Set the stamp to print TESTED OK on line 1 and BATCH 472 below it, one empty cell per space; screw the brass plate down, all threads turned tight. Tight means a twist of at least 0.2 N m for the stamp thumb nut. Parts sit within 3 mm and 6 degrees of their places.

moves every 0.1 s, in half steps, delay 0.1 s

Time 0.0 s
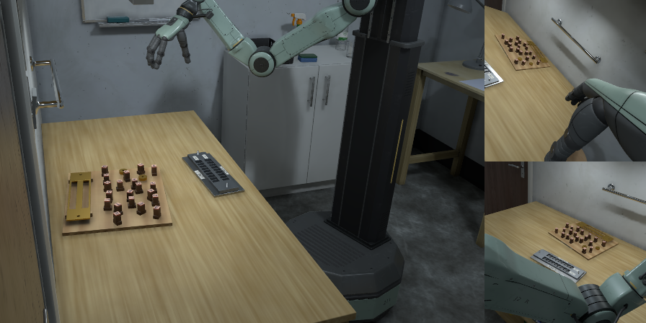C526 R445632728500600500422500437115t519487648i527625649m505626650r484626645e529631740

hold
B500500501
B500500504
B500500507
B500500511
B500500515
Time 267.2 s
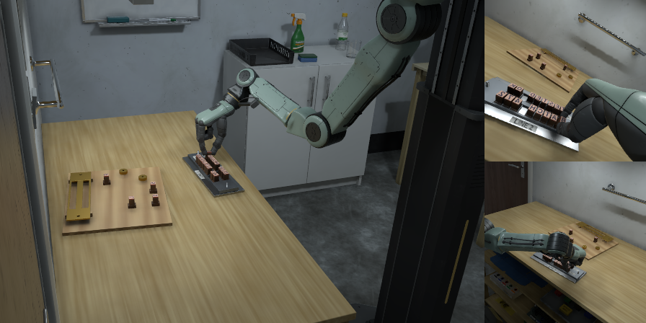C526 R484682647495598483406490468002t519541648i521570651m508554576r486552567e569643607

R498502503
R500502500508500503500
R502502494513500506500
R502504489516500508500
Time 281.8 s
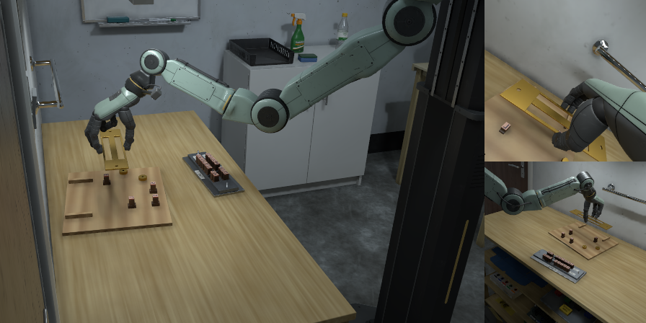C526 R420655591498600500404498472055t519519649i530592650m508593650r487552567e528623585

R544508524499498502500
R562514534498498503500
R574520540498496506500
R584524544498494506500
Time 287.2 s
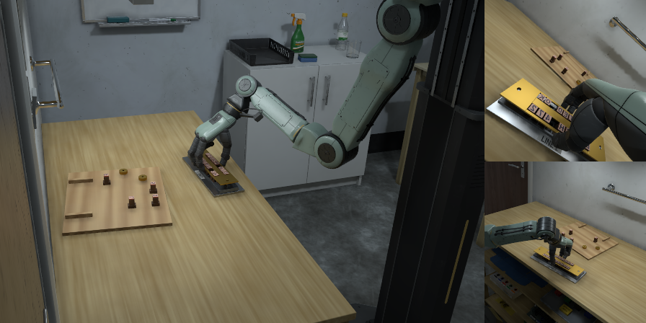C526 R487684628498600499410498457055t519518649i530592650m507592650r487552567e576651591

R501508498
R501506498
hold
R500500500
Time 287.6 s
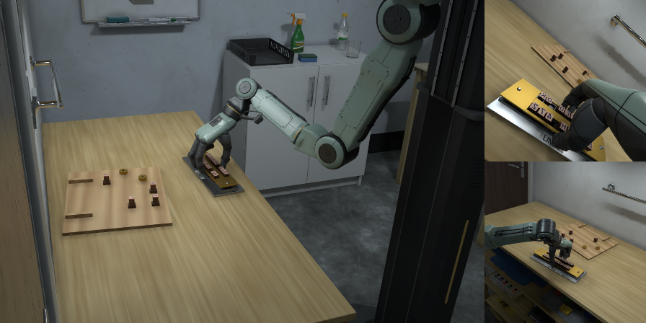C526 R487686628498600499410498457055t519518649i530592650m507592650r487552567e576651591

hold
hold
R500500500t501511498i500494499m500494498
Rt500503500i500498500m500498500
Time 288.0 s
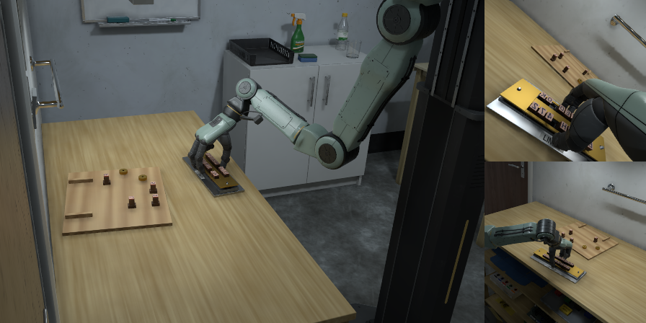C526 R487686628498600500410498457055t519518649i530592650m507592650r487552567e576651591

R501500498t500499500i500501500m500501500
R501502498
Ri500502500m500501500
R500504500t500499500m500502500
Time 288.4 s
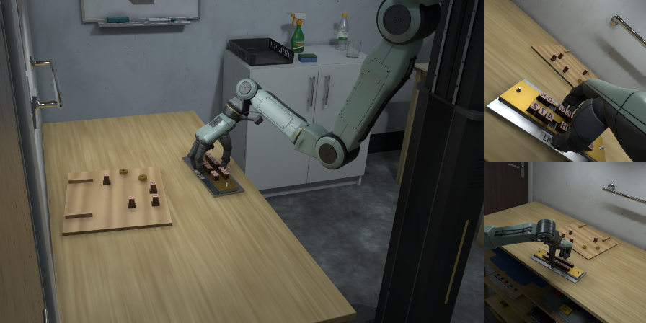C526 R487687628497600500410497457058t519516649i530593650m508593650r487552567e576651591

R500502500t500497500i500504500m500504500
R500498500t500493500i500507500m500508500r500498504
R500492500t501492500i500509500m500509500r500498506
R500484500t501495500i500506500m500506500r500499506
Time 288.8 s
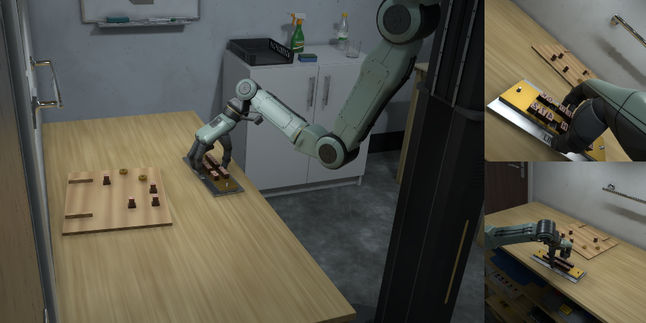C526 R487687628498600499410498457068t519512649i531599650m508599650r487551569e576651590

R500476500t500499500i500502500m500502500r500499507
R500468500r500499506
R496458499r500498505
R492452497r500499503
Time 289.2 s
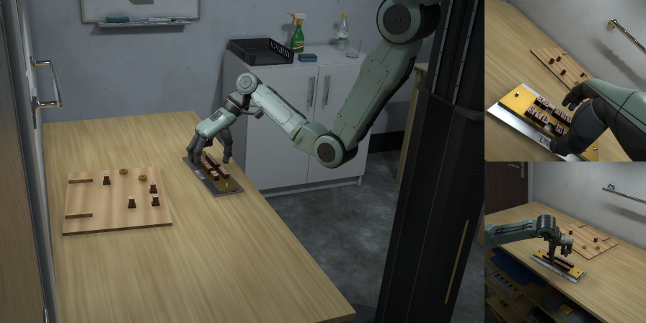C526 R487681628497600500410497457075t519509649i531603650m508603650r487549578e576651591

R488466497
R487488494
R491498496
hold
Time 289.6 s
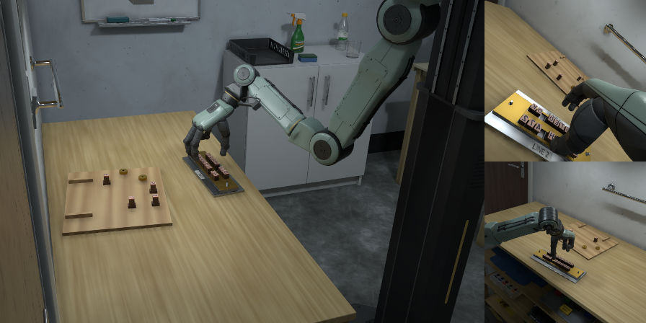C526 R485675627498600500410498457074t519509649i531603650m508603650r487548580e573649593

hold
hold
R483502493t500502500i500497500m501496500
R463502487t500506500i500494500m501493500
R442504478t500509500i500491500m500490500
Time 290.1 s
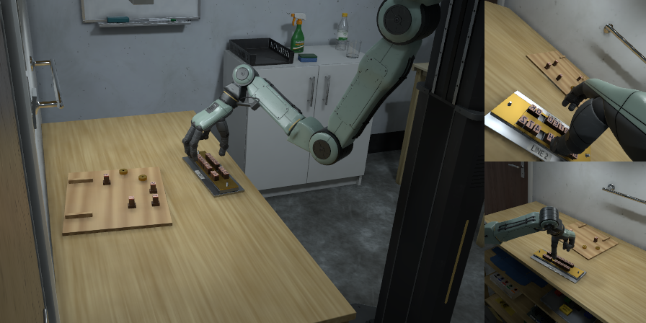C526 R483675626497600499410497457074t519510649i531602650m508602650r487548580e572649593

R427506473t500511500i500489500m500489500
R413506471500500500500t500510500i500489500m500489500
R406506469t500510500i500489500m500489500
R405508466t500509500i500495500m500494500
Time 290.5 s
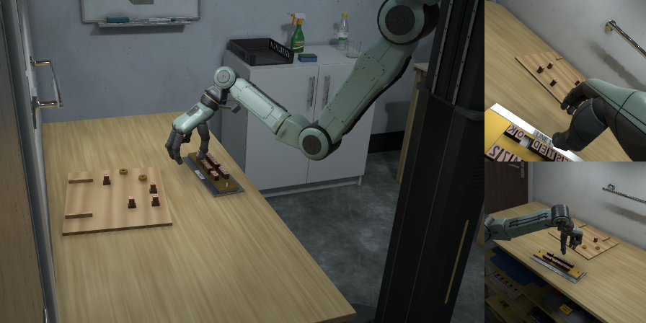C526 R468676621498600499410498457050t519521649i531590650m508589650r487548580e562645594

R405510466t500503500i500496500m500496500
R405510466t500504500i500498500
R412512470t500503499i500496499m500497499
R432516476499502502500t500501500i500499500m500500499
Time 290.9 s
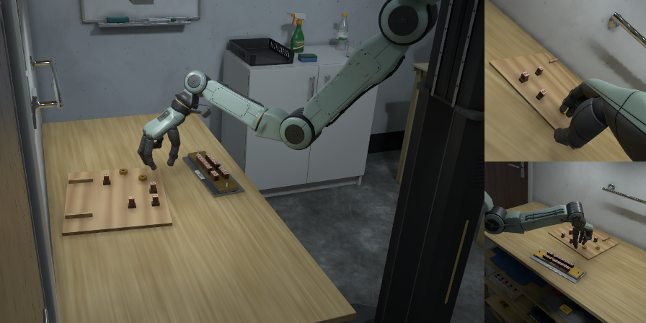C526 R447679614499600499410499457036t519528649i531583650m508583650r487548580e548637594

R455518485t500501500
R478514493501500503500m500501500
R494508498
hold
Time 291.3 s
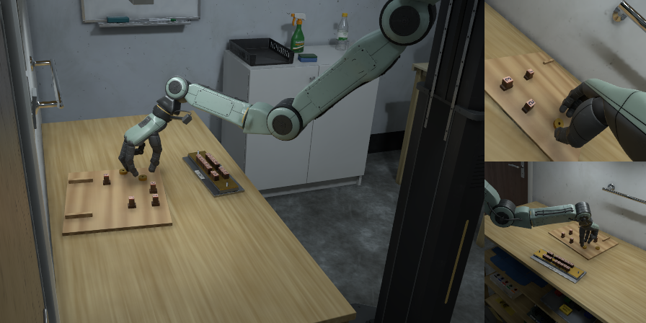C526 R436682610499600499409499458033t519530649i531582650m508582649r487548580e541632594

hold
hold
hold
hold
R499512502
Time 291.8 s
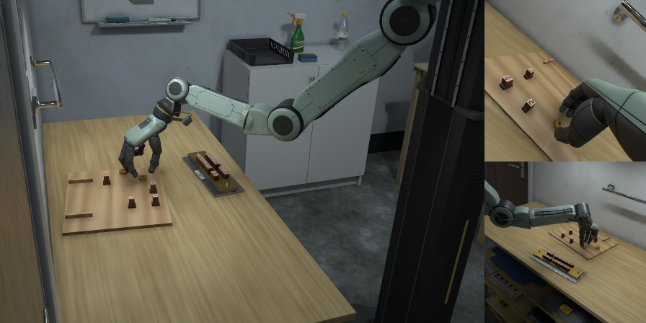C526 R436683610498600499409498458033t520530649i531582650m508582649r487548580e541632594

R499526504
R499524504
R499516502
R501508498
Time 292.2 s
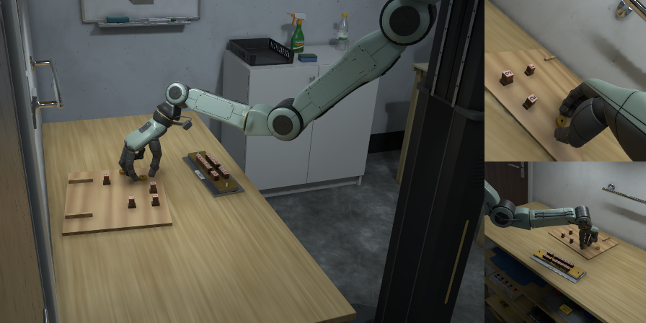C526 R436687610498600499410498458033t520530649i531582650m508582649r487548580e541632594

hold
hold
hold
Rt500504500i500496500m500497501
Rt500506500i500494500m500496501
